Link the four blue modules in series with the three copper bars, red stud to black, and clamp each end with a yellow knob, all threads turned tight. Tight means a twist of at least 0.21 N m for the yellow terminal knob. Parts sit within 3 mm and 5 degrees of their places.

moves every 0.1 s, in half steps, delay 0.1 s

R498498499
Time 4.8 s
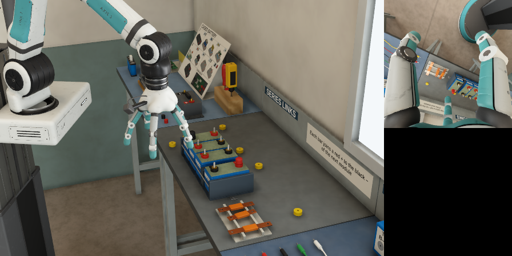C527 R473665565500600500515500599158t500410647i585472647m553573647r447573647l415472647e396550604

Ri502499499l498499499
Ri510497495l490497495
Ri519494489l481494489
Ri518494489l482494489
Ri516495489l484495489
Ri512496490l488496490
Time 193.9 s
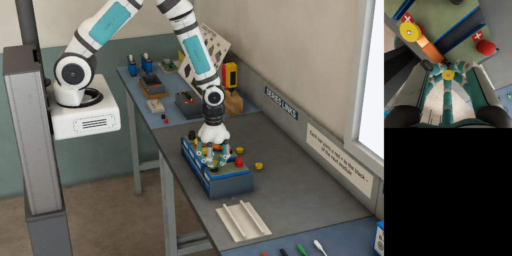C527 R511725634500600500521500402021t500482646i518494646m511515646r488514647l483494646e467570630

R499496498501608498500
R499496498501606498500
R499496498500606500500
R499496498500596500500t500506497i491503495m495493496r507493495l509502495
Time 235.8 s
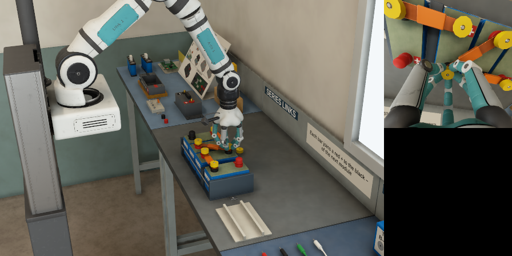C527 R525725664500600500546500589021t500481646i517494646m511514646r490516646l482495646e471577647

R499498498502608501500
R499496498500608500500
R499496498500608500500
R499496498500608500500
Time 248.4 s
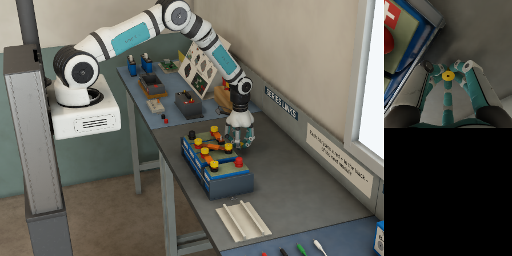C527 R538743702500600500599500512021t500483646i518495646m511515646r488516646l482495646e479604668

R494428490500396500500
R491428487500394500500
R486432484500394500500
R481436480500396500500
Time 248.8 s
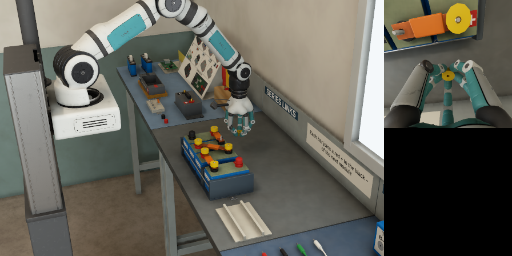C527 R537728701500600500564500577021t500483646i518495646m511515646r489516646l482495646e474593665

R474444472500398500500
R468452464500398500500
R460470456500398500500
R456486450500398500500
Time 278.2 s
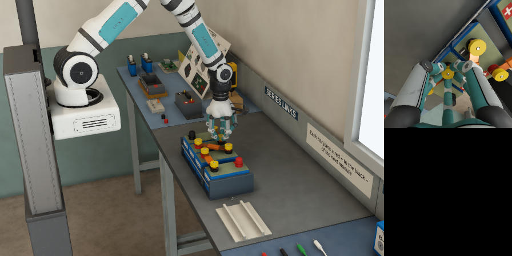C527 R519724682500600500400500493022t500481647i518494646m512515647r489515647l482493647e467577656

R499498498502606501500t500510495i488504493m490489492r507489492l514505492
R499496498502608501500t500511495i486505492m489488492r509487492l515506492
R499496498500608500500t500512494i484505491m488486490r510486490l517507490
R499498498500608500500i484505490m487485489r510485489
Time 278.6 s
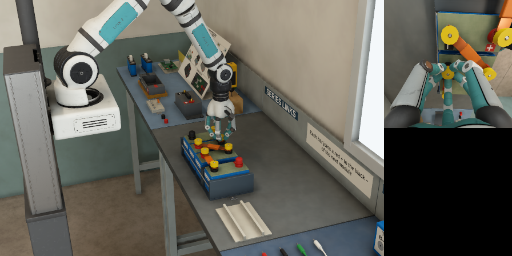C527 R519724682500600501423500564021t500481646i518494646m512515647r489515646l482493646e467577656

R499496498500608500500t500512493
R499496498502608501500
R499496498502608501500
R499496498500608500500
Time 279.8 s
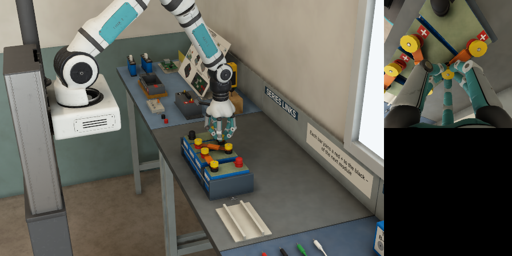C527 R519725682500600500600500505021t500482646i518495646m511515647r489515646l482494646e467578657

R499496498500608500500
R499496498500606500500
R499496498500608500500t500510495i486504493m488488491r509487492l515507492
R499496498502608501500t500508496i489503495m489490493r507489494l512505494
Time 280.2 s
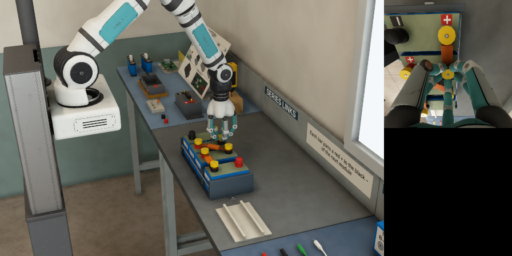C527 R519725682500600500573500432021t500482646i517494646m511515647r490515646l482494646e467578657

R499496498502608501500i489504494r506488494
R499496498500608500500t500510495i487506492m486489491r506485492l514503492
R499496498500608500500t500512494i486508491m483488489r505483491l516502491
R499496498500610500500t500513492i486511490m482488488r504480489l518499490
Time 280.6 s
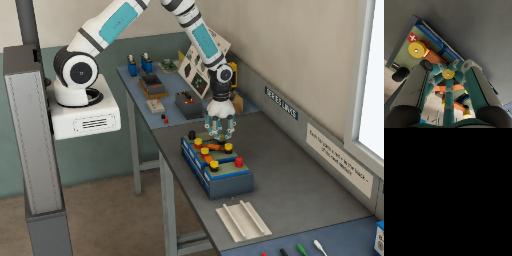C527 R519724682500600500502500400022t500481647i516491646m513514647r493517646l482498646e467578656

R497496497500610500500t500513493i488514491m482490489r502479489l520495490
R499496498500582500500i490516491m481491489r500478489l520493490
R499494498500538500500i490518492m480493490r498477490l520491491
R499498498500490500500i491519492l521490491
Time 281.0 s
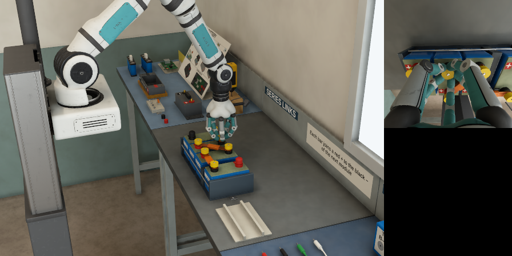C527 R519725682500600500436500423020t500482646i514489645m514511646r496518646l482500646e467578656

Ri491520491m479494489r497476489l521489490
hold
hold
hold
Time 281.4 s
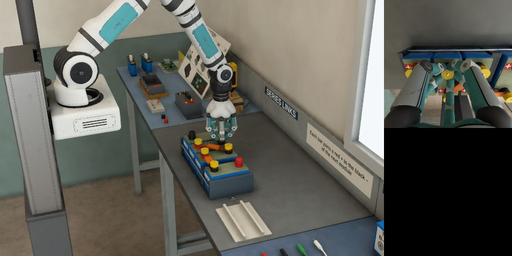C527 R519725682500600500440500420020t500481646i515490645m513512646r494517646l482498646e467578656

Rt500509495i493513494m486494493r499483493l516494493
R499492498t500503499i498504499m496499499r500495499l505498499
R499478498t500499500i501500500m500501500r499500500l499500500
R499460498m500500499r499500500l500499500
R495432496m500499499l500500499
R489416493t500497500i503500500m502503500r497502500l497498500
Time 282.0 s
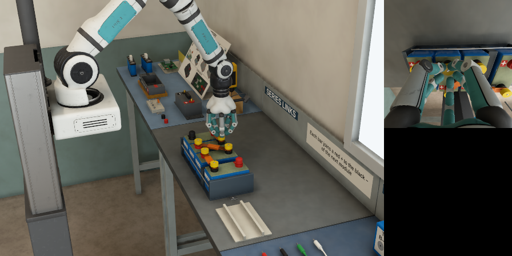C527 R519719682500600500439500420021t500481646i516490645m513513646r494517646l481498646e465575656

R482408489t500493500i508501501m503507501r493504500l494496500
R475406485t500490500i512500501m505510501r491507500l491494500
R464408480t500489500i513499501m506511500r490508500l489494500
R455416475t500489500i513498500m506511500r491509500l489494500
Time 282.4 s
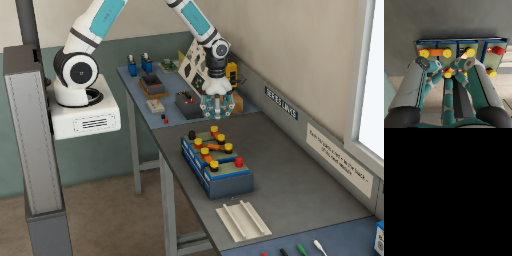C527 R515699680501600500439501421036t500473646i524490646m516520646r487522646l475494646e454564650

R451428474t500489500i513497500m507511500r491510500l488495500
R455438475t500488500i512497500m507511500r492510500l488496500
R468456481t500488501i512496501m507511501r492510501l488496501
R479474486t500488500i512496500m507510500r492510500l488496500
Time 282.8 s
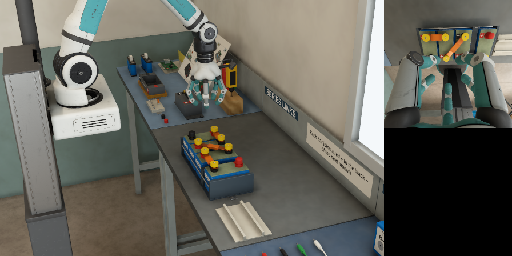C527 R505685676501600500439501421064t500459646i538487646m524532646r477533646l462488646e439554642

R488486491t500490500i511497500m506509500r493509500l489496500
R493490494r495506500
Rm503504500
hold
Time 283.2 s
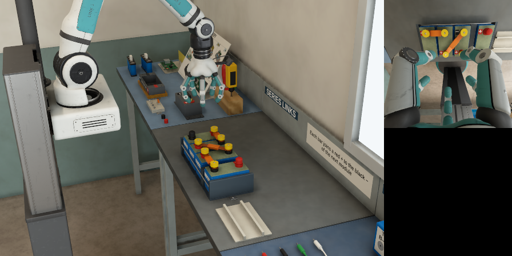C527 R503682674500600500439500421088t500448646i550484646m530542646r470542646l450484646e435552640

R499498498
hold
R499500496500498500500t500502500i498500500m499499500r501499500l501500500
R499508489500492500500t500505500i495501500m497496500r503496500l505502500
R498520483500482500500t500508500i492503500m495493500r505493500l508503500
R499536473500466500500t500510500i490504500m493491500r507491500l511503500
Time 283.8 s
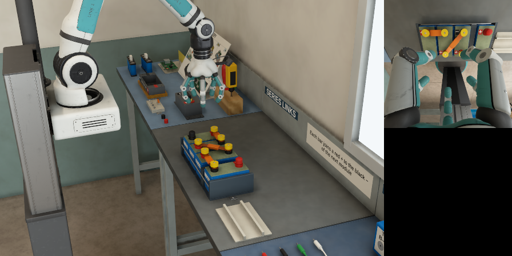C527 R503683674500600500441500419087t500449646i549484646m531542647r470542646l450484646e435552640

R500548463500450500500t500511500i489504500m493490500r507490500l511503500
R501558457501436498500t500512500i489503500m493490500r507490500l511503500
R500564454501426498500t500512500i489503500m493490500r507491500l511504500
R500568456500422500500t500512500i489503500m493490500r507491500l511504500
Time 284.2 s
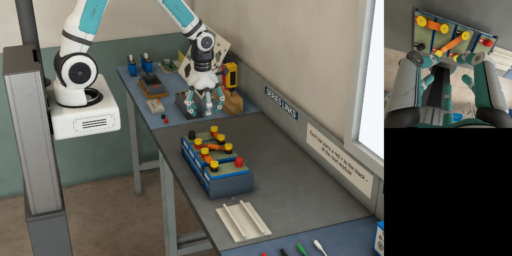C527 R503693667500600500473500404061t500462647i537488646m523532647r477531647l462487646e441554641

R498570460500426500500t500501499i498501499m499498499r501498499l502501499
R499574466500440500500t500505498i492503497m495493497r505493497l508503497
R500574477500454500500t500502500i498501500m499498500r501498500l501500500
R500568485501472498500t500503501m498498501r502498501l502501501
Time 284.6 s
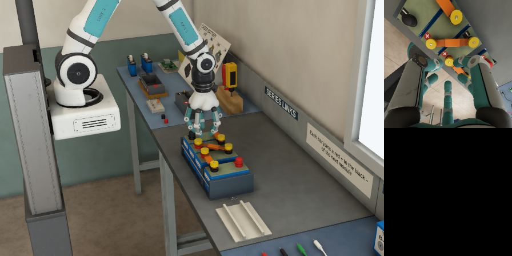C527 R504709659500600500525500403044t500470646i529490646m518524646r482524646l471490646e452560642

R498558493501488498500t500501502i499500502m499499502r501499502l501500502
R497542495500496500500t500501500i499500500m499499500r501499500l501500500
R499528498t500506498i491503497m494492497r505493497l508503497
R499516498t500503500i498501500m498498500r502498500l502501500
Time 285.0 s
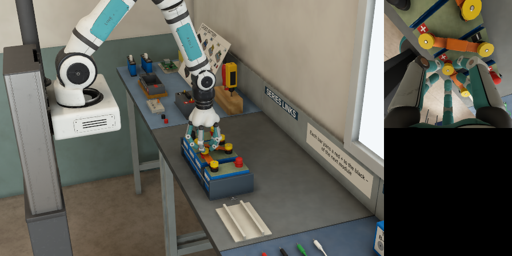C527 R504722657500600500537500407038t500473647i527491647m516522647r484522647l473491647e461567644

R499508498t500504501i497501501m498497501r502497501l503501501
R499504498t500503501i498500501m499498501r501498501l501500501
Rt500505500i496501500m497496500r502496500l504501500
Rt500506500i495502500m497495500r503496500l505501500
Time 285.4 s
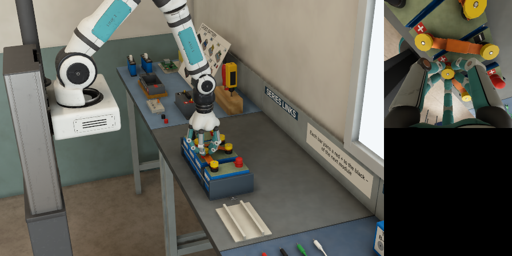C527 R504725657500600500537500407029t500478647i523493647m513518647r487518647l476492647e463569644

Rt500501500i496502500m497496500r503496500l504501500
Rt500500499i496502500m500500499r501500500l504501500
Ri499500500m500500499r500500499l505502500
Rt500504498i498501499m497496498r502497498l501501499
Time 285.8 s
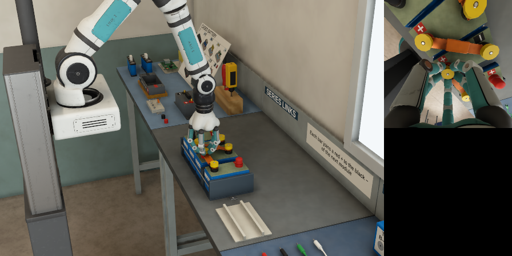C527 R504724657500600500537500407025t500478647i519494647m512516647r488516647l481493647e463569644

Rt500509496i491503495m493490495r506491495l507503495
Rt500513495i485505492m489485492r510486492l513505492
Rt500511495i487504493m491487492r509488493l512504493
hold
Rl511504494
hold
R499498498500504500500
R499498498500524500500
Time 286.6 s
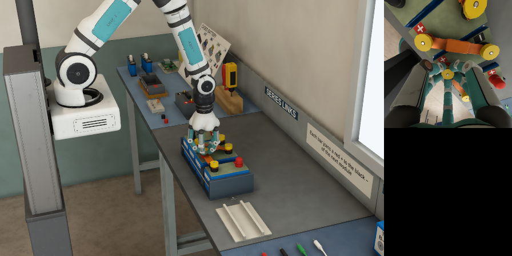C527 R504725657500600500537500407021t500480647i518494646m510515647r489515646l482494646e463569644

R499498498500546500500
R499498498501558498500
R499498498501560498500t500512494i487508492m489488491r506485492l514501493
R500498500500560500500t500513494i486512491m486488491r505482491l516500492
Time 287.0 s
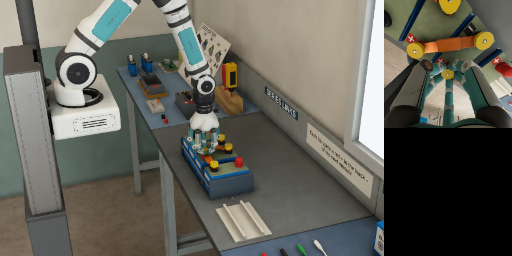C527 R504725657500600500504500400021t500481647i516490646m513512647r493517646l481497646e463569644

R500498500500560500500t500514493i485514489m484488489r504480489l518498491
R501498498500560500500t500513493i486517489m482490489r502478489l518495491
R501498498500560500500i487519489m480491489r501477489l518491491
R501498498500560500500i488521489m479492489r500476489l518489491
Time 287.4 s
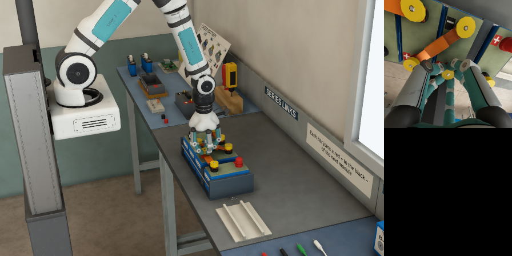C527 R504725657500600500462500407021t500482646i515488646m515510646r495518646l482501645e464569645

R501498498501558498500m478493489l519487491
R501498498501546498500
R501496498502532501500m476494489r498476489
R501496498502526501500
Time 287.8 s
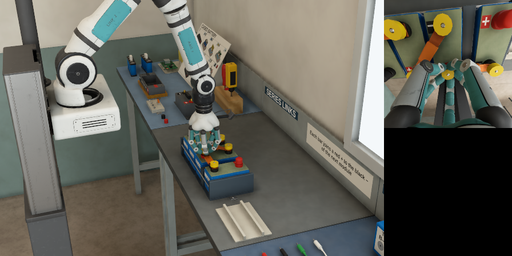C527 R504725657500600500433500426021t500482646i515488646m515510646r495518646l482501645e463569645

R499498498500500500500
hold
hold
hold
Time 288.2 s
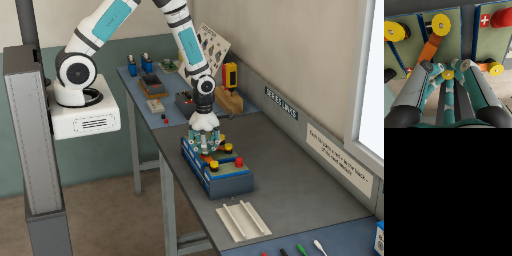C527 R504725657500600500433500426020t500481646i515489646m515510646r493517646l482500645e464569644

hold
Rt501512494i487516491m481492490r504480490l518492492
R499492498t500505498i495508497m491497497r502491497l508496497
R499476498t500499500i500501500m500501500r500500501l500499500
R499454498t500500499i500501500m499500500r500499500l500499500
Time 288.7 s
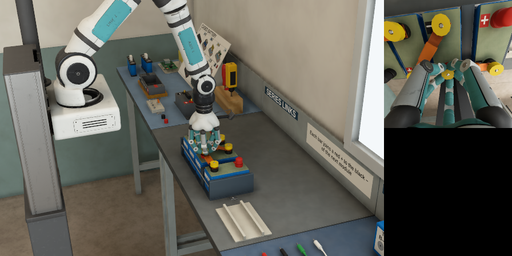C527 R504725657500600500433500426021t500481647i515488646m515510646r493517647l481500645e463569644

R499422498t500500499i500500499m500500499r500500499l500500499
R497404497t500498500i503500500m501504500r498502499l497498500
R497398497500500500500t500494501i508501501m502508500r494505500l494495501
R499396498t500491500i511501500m503511500r492507500l491493501
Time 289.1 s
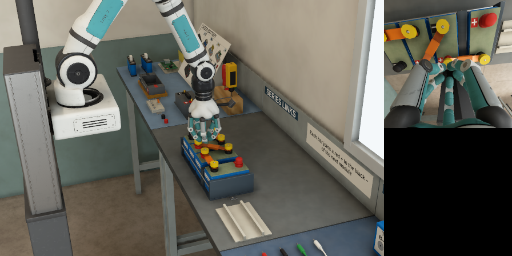C527 R504710657500600500432500427022t500480646i516489646m515511646r492517646l481499645e453560641

R501398498t500489500i513500500m504512500r491508500l489493501
R499406498t500489500i513498500m506511500r491509500l488494501
R499430498t500488500i513497501m506511500r492509500l488494501
R499456498t500488500i512497500m507511500r492510500l488495500
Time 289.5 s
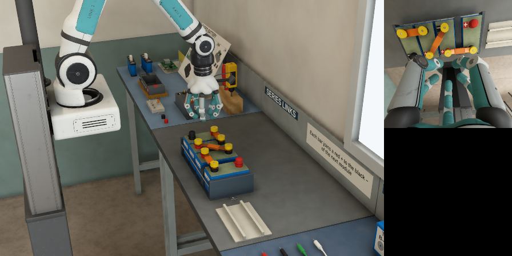C527 R504689657501600500432500427045t500469647i529490646m518524646r483525646l470492646e437552636

R501476498t500488500i512497500m507511500r492510500l488495500
R501486498t500489500i512497500m507510500r492510500l488496500
R499494498t500489500i512497500m507510500r493510500l488496500
Ri508498500l492498500
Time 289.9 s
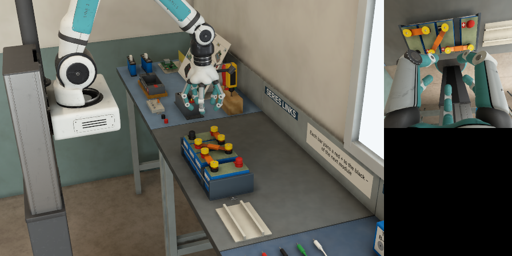C527 R504682657500600500432500427074t500454647i543486646m526536646r474536646l456486646e432550635

Rl496499500
hold
R499498498
hold
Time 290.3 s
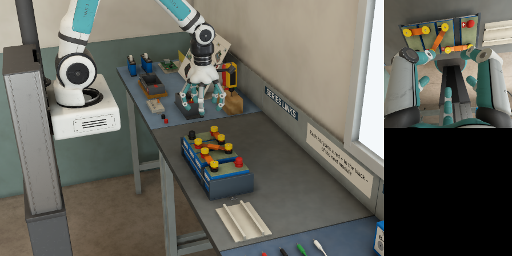C527 R504682657500600500432500427089t500447647i550484646m531543646r469543646l449484646e432550635

hold
hold
hold
hold
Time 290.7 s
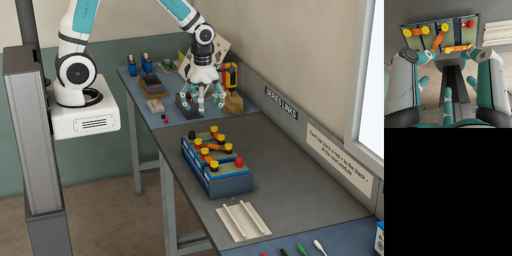C527 R504682657500600500432500427089t500447647i550484646m531543646r469543646l449484646e432550635

hold
hold
hold
hold
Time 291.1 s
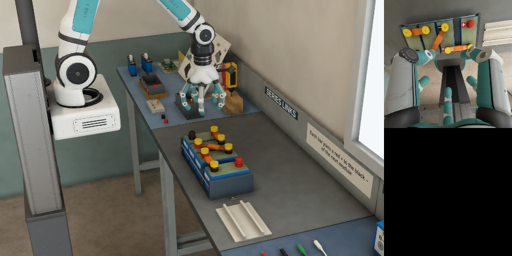C527 R504682657500600500432500427089t500447647i550484646m531543646r469543646l449484646e432550635

done
